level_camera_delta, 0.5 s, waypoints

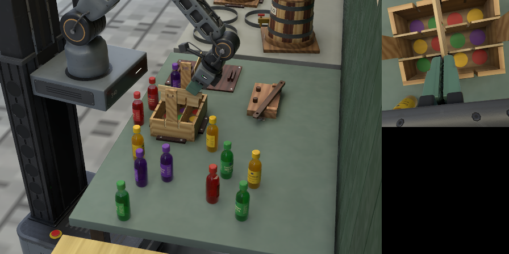R 1 856 1477, -52 84 13, 24 0 97, 2. Base. Camera 993, 0 56 83, 100 1 0

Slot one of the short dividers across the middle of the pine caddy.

R501532501501501501498 B500500500
